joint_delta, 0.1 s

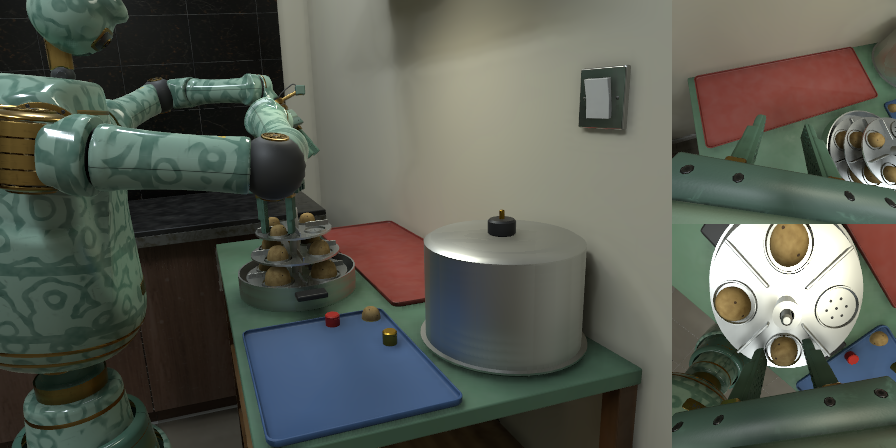R joints 89 12 -79 101 127 -126 72, 424 3 152, 0 0 -100, 87 -50 0, 45. L joints 134 66 -121 108 110 -57 28, 569 297 267, 56 -30 -77, -48 -88 -1, 44. Torso joints 297. Base. Camera 279 -996 399, 25 94 -24, 96 -27 -6

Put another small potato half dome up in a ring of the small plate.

B500500500
